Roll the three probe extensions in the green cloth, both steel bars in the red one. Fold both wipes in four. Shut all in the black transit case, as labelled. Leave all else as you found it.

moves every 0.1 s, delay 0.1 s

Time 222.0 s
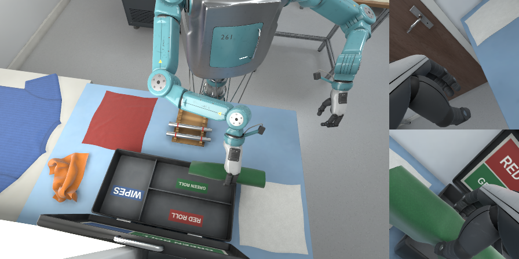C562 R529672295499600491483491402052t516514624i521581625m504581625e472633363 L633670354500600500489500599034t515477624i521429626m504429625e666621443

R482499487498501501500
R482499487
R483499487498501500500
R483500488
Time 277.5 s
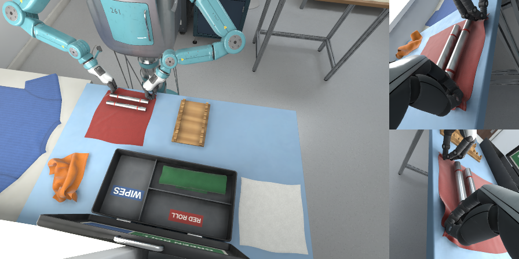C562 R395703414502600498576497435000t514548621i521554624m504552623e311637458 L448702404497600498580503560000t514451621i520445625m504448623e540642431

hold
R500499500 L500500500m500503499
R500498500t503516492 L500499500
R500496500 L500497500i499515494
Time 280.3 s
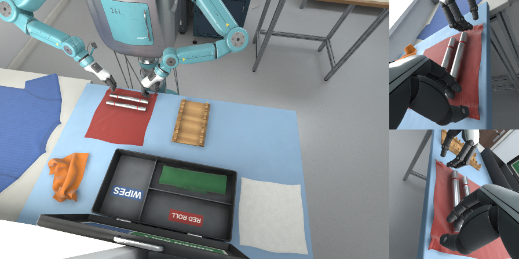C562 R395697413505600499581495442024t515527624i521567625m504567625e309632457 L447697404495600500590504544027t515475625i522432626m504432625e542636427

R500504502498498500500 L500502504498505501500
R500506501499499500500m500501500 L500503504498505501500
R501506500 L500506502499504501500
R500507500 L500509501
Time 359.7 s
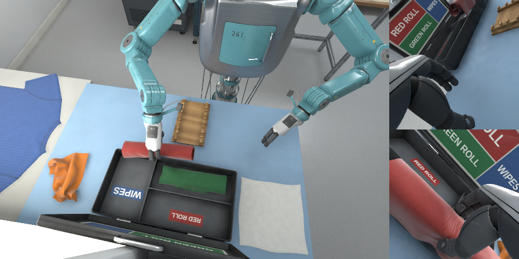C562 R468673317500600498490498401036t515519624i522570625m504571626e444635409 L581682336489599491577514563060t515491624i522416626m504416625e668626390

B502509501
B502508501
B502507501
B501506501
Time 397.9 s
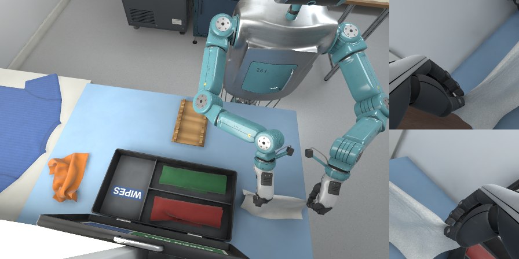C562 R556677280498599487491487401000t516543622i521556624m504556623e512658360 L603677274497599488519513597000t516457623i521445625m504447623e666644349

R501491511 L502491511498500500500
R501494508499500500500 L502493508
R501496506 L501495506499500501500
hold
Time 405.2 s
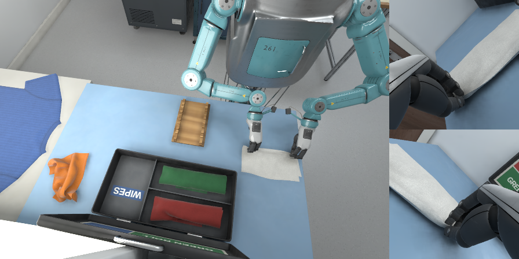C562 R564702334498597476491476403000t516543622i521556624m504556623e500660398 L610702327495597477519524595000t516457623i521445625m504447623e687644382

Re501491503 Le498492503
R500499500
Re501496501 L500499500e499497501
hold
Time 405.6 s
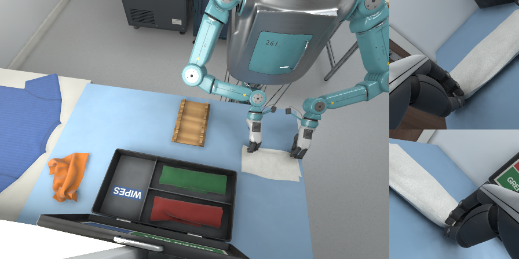C562 R564701334498597476491476403000t516543622i521556624m504556623e500657399 L610702327495597477519524595000t516457623i521445625m504447623e686642383

R500499500499500500500 L500499500
hold
hold
L500498501
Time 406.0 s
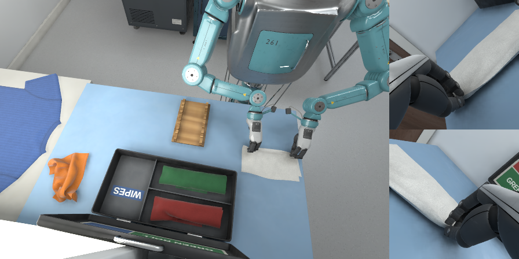C562 R564701333498597476491475403000t516543622i521556624m504556623e500657399 L610702327495597477519524595000t516457623i521445625m504447623e686642383

L500497503t501490496i499508497m500501500
L500497504t500503500i500498499m500493501
L501498503t500507502i500497501m500494502
L501498501502501500500t500514502i500490501m500489502
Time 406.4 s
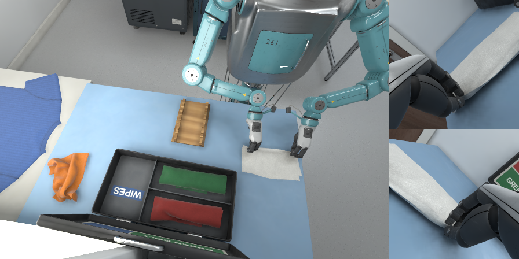C562 R564701333498597476491475403000t516543622i521556624m504556623e500657399 L610701329495597476519524595000t515458623i521444624m504443624e686642383

L500498500504501499500t500509501i500494501m500497501
L499497499507501498500t500509500i500492500m500494500
L498497498510502498500t500502500i500499500m500499500
L498497497512503497500t500506500i500495500m500494500
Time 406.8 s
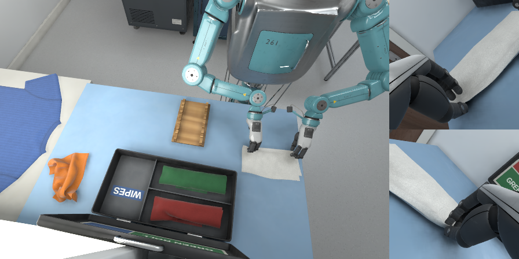C562 R564701333498597476491475403000t516543622i521556624m504556623e500657399 L610700329497599484521516596020t515471624i521435625m504436625e686639381

L498497497513503497500t500502500i500498500m500498500
L498498496510502498500t500504500i500496500m500496500
L498499495506501499500
L498502495
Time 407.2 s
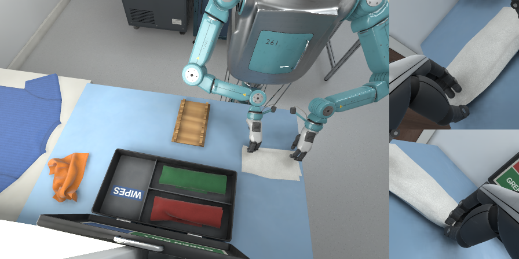C562 R564701333498597476491475403000t516543622i521556624m504556623e500657399 L610699328500600500525500597027t515474624i521432625m504432625e684636376

L498504496501500500500
L499505498
L500504500
L500504500
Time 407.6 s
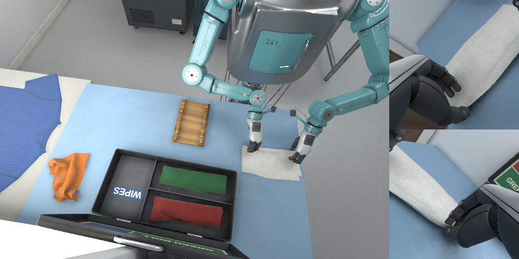C562 R564701333498597476491475403000t516543622i521556624m504556623e500657399 L609701327500600502525498597030t515475624i521431626m504431625e682637376

L500503500
hold
hold
hold
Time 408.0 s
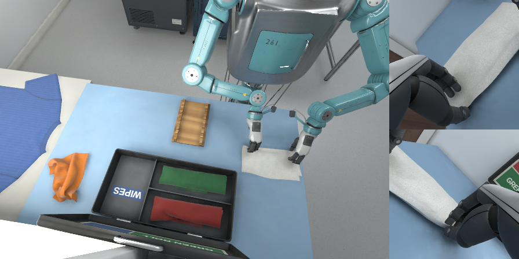C562 R564701333498597476491475403000t516543622i521556624m504556623e500657399 L609702327500600502525498597030t515475624i521431626m504431625e682637376

L500500501
hold
L501500502
L501500503
L501500504
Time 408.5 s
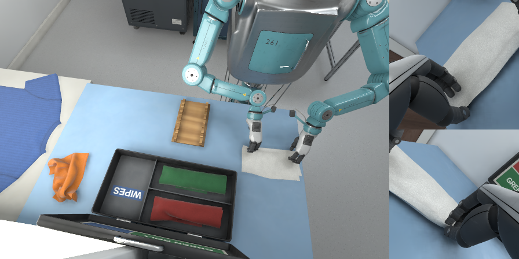C562 R564701333498597476491475403000t516543622i521556624m504556623e500657399 L609702328500600501525499597030t515475624i521431626m504431625e683637376

L501500504
L501500504
L501500504e502497499
L501500504
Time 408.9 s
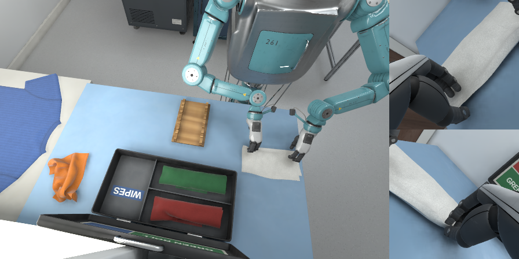C562 R564701333498597476491475403000t516543622i521556624m504556623e500657399 L610702329500600502525499597030t515475624i521431626m504431625e684637377

L501500504
L501500504
L501500504
L501500504
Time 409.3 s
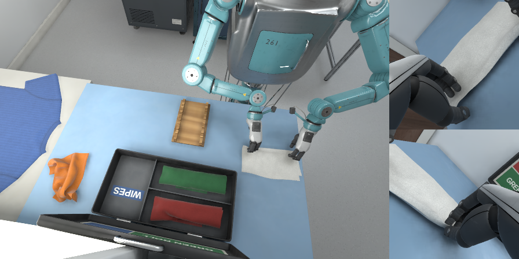C562 R564701333498597476491475403000t516543622i521556624m504556623e500657399 L610702331500600501525499597030t515475624i521431626m504431625e684637377

L501500504
L501500503
hold
hold
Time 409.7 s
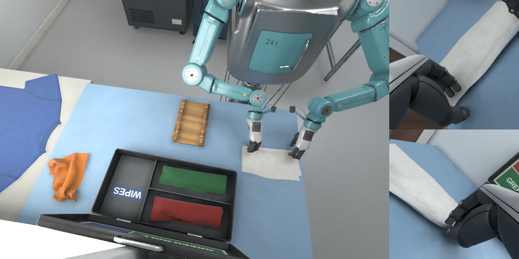C562 R564701333498597476491475403000t516543622i521556624m504556623e500657399 L611702332500600501525499597030t515475624i521431626m504431625e685637378

hold
L500498499499500500500
L500495498497500501500
L499492496494500501500
L499491495493500501500
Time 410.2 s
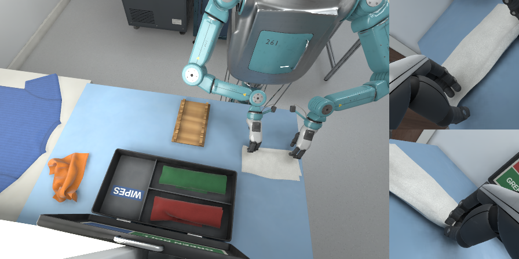C562 R564701333498597476491475403000t516543622i521556624m504556623e500657399 L610700331499600497525503597030t515475624i521431626m504431625e686637378

L499493490495500501500
L498495486497500501500
L497497484
L497499484
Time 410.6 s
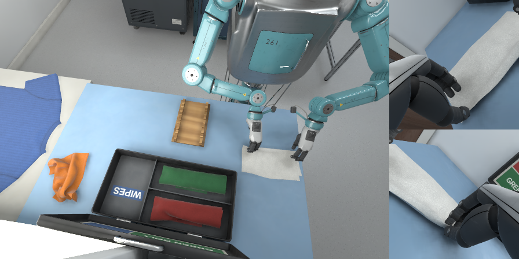C562 R564701333498597476491475403000t516543622i521556624m504556623e500657399 L610697326498600492525509597030t515475624i521431626m504431625e685637377

L497500483
L497500482
L496501483
L497502485
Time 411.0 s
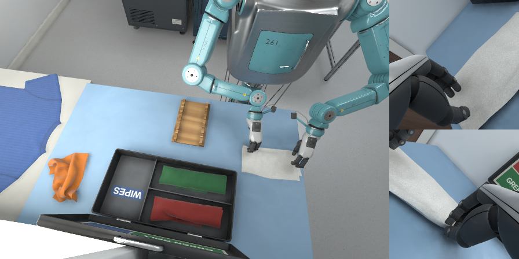C562 R564701333498597476491475403000t516543622i521556624m504556623e500657399 L608698318498600492525508597030t515475624i521431626m504431625e681636375

L498506489e494499495
L499509493e496500497
L500509497
L500507499
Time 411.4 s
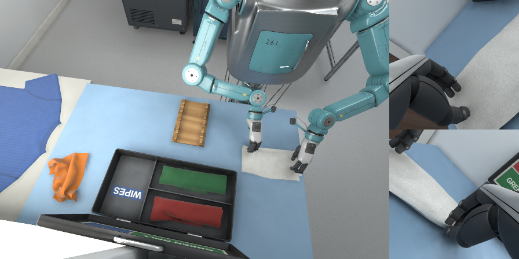C562 R564701333498597476491475403000t516543622i521556624m504556623e500657399 L608701315498600492525509597030t515475624i521431626m504431625e679636373

hold
hold
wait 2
L501500501
L501500502
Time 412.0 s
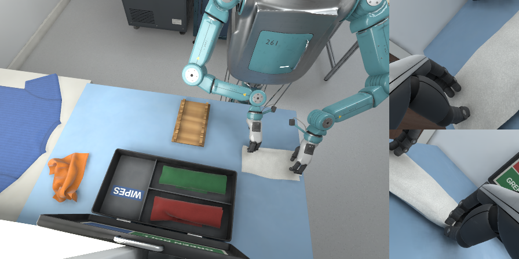C562 R564701333498597476491475403000t516543622i521556624m504556623e500657399 L608701315498600492525509597030t515475624i521431626m504431625e679637373

L501500503
L501500504
L501500504
L501501504
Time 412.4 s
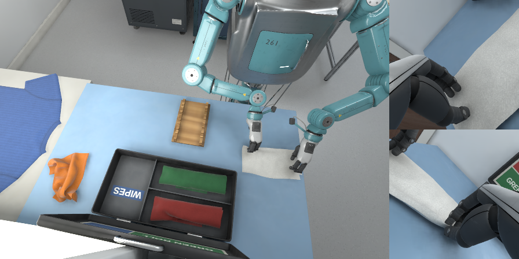C562 R564701333498597476491475403000t516543622i521556624m504556623e500657399 L608701316498600492525509597030t515475624i521431626m504431625e680637374

L501501504
L502500504
L502500505
L501500505
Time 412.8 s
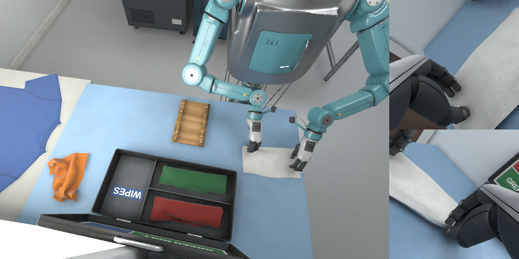C562 R564701333498597476491475403000t516543622i521556624m504556623e500657399 L609701318498600492525509597030t515475624i521431626m504431625e681637375

L501500504
L501500503
L500500503
L500500503t500501500
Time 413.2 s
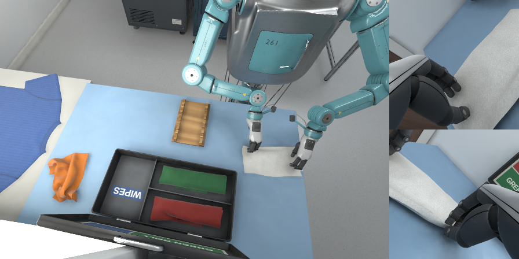C562 R564701333498597476491475403000t516543622i521556624m504556623e500657399 L609701320498600492525509597030t515475624i521431626m504431625e682638376

hold
hold
hold
R500499501t501511496i499491497m500499500 L501494500t500501500i500499500m500499500
R500498503t501503499i500497499m500501501 L500489500500501500500t500503500i500498500m500497500
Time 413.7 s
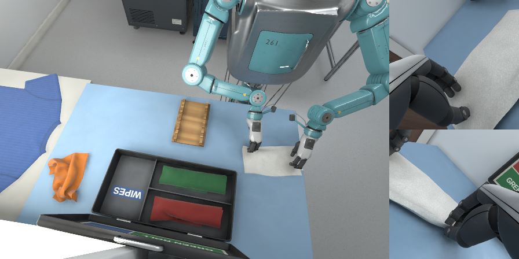C562 R564701333498597476491475403000t516543622i521556624m504556623e500657399 L609701320498600492525508597030t515476624i521431626m504431625e682637376

R500498504t500489502i500508501m500509502 L498487501500503500500i500498500
R501498503t500491502i500505501m500504502 L496489502500507500500i500498500m500498500
R501497502t500485502i500510501m500508501 L494493502500511500500t500501500
R500496501t500494501i500503501m500502500 L493496502501514499500t500502500i500498500m500499500
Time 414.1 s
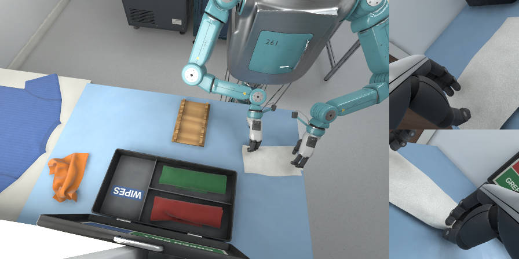C562 R564700335498597476491475403011t515535624i521561625m504561625e500657400 L608696321497600492532509594035t515478624i521428626m504428625e684635375

R499495499501499500500t500492500i500506500m500506500 L493498502501515499500m500499500e502489494
R498493497502497500500t500499500i500501500m500501500 L492499502500515499500t500502500i500498500m500498500e502489494
R497488496504496500500t500494500i500506500m500506500 L492499502500515500500e501490494
R495485496505495500500t500498500i500502500m500502500 L492499502501515500500t500502500i500498500m500498500
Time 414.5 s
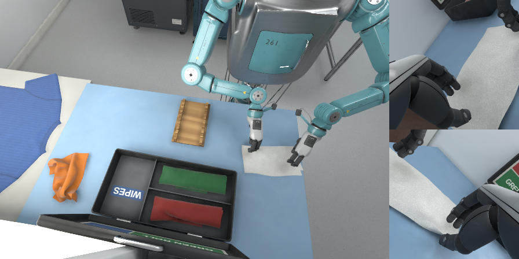C562 R564698334498597478494478403024t515527624i521566625m504566625e498656398 L604695322497600493552508585039t515480624i521426626m504426625e685630373

R491484497504494500500t500494500i500505500m500506500 L492500502501515499500
R486485500503493500500t500498500i500501500m500501500 L492500503501515499500t500502500m500498500
R481486502502494500500t500496500i500503500m500503500 L492499503501515500500m500499500
R479489503501495500500t500498500 L492499503501515500500t500502500i500499500m500499500
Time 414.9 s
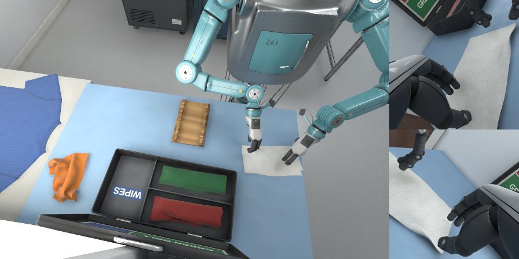C562 R559691334500599483503483401033t515523624i521571626m504571625e490651397 L601695323497600495570506572043t515482624i521425626m504424625e684626370

R479490503501495500500t500498500i500502500m500502500 L492499503501516499500m500499500
R479491504501495500500e475484506 L492499502501516499500i500498500m500498500
R479491504501495500500t500499500i500501500m500501500e476482506 L492499502501515499500
R479491504501495500500 L492499503501515499500t500502500i500498500m500498500
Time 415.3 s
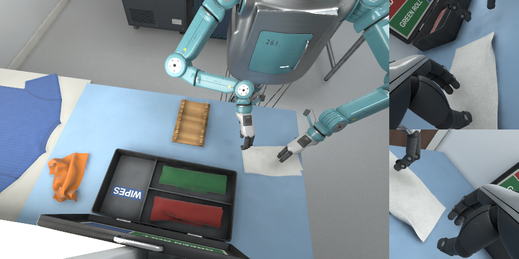C562 R550687336501599484510484402037t515521624i521573626m504573625e479644400 L598695324497600497584505553046t515483624i521423626m504423626e681620365

R479491504501495500500 L492499503500515500500
R479491504500495500500t500499500i500501500m500501500 L492499503500515500500t501502500i500498500
R479491504500495500500 L492500503501515499500m500499500
R479491504501495500500 L492499502501515499500t500502500i500498500m500498500e488495493
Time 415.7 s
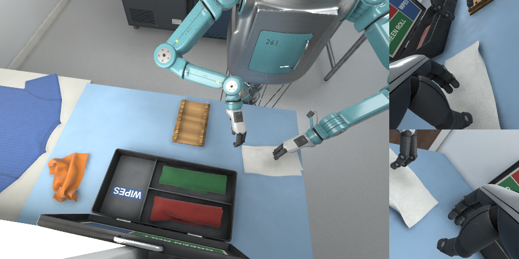C562 R541683338502599485518485403038t515520624i521574626m504574626e470637405 L594694325497600498594504534049t515485624i521421626m504421626e676616361

R479490503501495500500 L492499502501516499500m500499500e489500495
R480490503501495500500 L492499503501515499500t500502500m500499500
R482492504501496500500 L492500503501514500500
R484493504500496500500 L494499502500512500500i500499500m500499500
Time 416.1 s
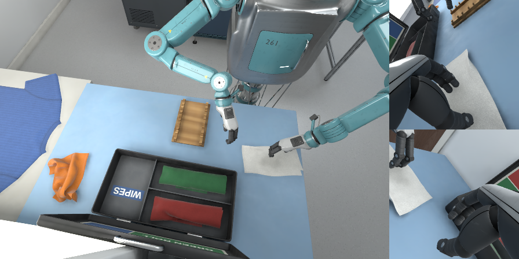C562 R533679339503599486525486404039t515520624i521574626m504574626e463629410 L591694327498600500599502512052t515487624i522420626m504420626e671617360

R487495502500497500500 L495500502500509500500
R491496501 L497499501500506500500
L499500500500503500500
R499499500500499500500
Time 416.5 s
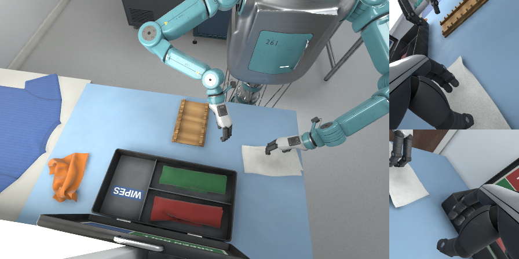C562 R528676340504599487528486405039t515520624i521574626m504574626e460625413 L589694327498600500600502500053t515487624i522419626m504419626e670619360

R500500500
hold
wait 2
L499501500
L499503500
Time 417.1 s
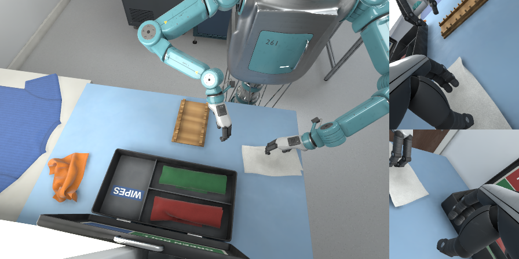C562 R528676340504599487529486405039t515520624i521574626m504574626e460625413 L589694327498600500600502500053t515487624i522419626m504419626e669619360

L498505501500501500500
L497506501
L496507501
L496508500500501500500
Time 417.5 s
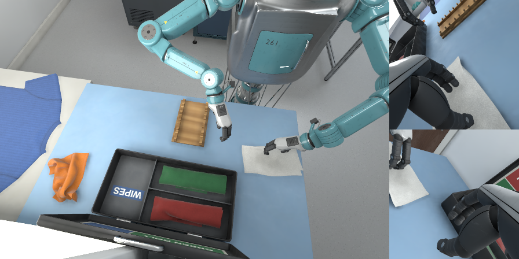C562 R528676340504599487529486405039t515520624i521574626m504574626e460625413 L588696328498600500600502499053t515487624i522419626m504419626e668621360

L497509500
L497509501
L498508500
L499507500
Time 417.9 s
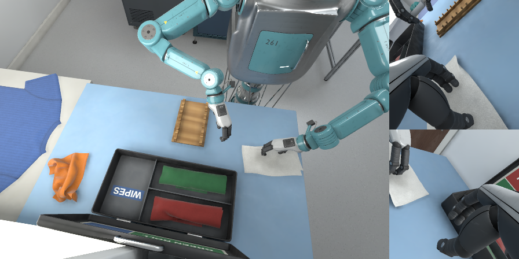C562 R528676340504599487529486405039t515520624i521574626m504574626e460625413 L586700328498600500600502498053t515487624i522419626m504419626e666624360

L499506500
L500504500
hold
hold
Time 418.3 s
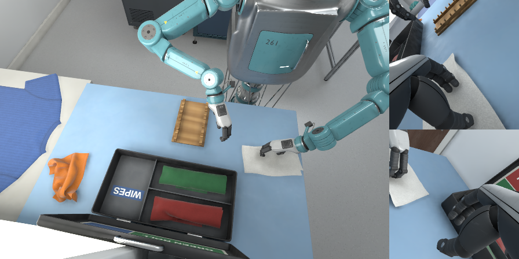C562 R528676340504599487529486405039t515520624i521574626m504574626e460625413 L586702328498600500600502498054t515487624i522419626m504419626e665625361

L499501500t500497500i499502500m500501500
L498501500t500492500i499505500m500503500
L498501500t501485499i500509499m500505499
L498501500t501479497i500513498m500508498
